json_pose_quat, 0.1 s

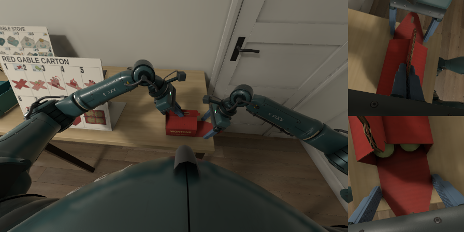R 418 -114 15, -1 38 -92, 100 2 0, 89. L 415 3 106, 2 -55 -83, -100 -2 -1, 2. Base. Head 5 50. Camera 105 6 460, 64 5 -77, 8 -100 0
{"right": {"position": [0.418, -0.114, 0.015], "rotation": [0.139, -0.685, -0.702, -0.136], "gripper": 0.089}, "left": {"position": [0.415, 0.003, 0.106], "rotation": [0.200, 0.683, -0.670, 0.209], "gripper": 0.002}, "base": [0.000, 0.000, 0.000], "head": [0.079, 0.879]}

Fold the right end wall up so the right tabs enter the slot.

{"right": {"position": [0.418, -0.111, 0.029], "rotation": [0.139, -0.685, -0.702, -0.135], "gripper": 0.086}, "left": {"position": [0.416, 0.003, 0.106], "rotation": [0.201, 0.684, -0.670, 0.208], "gripper": 0.004}, "head": [0.077, 0.878]}
